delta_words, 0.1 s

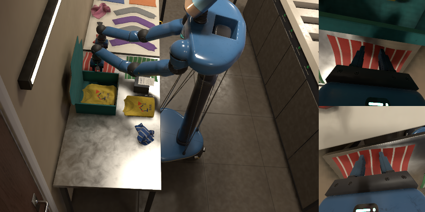R -238 1626 1746, 0 100 0, 100 0 -2, 42. L -246 1626 1530, 0 100 0, -100 0 2, 42. Base. Camera 1653, 10 79 61, 99 -13 0

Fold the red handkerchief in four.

R down 9 tipaway 0 L right 1 down 9 tipaway 0 B500500500
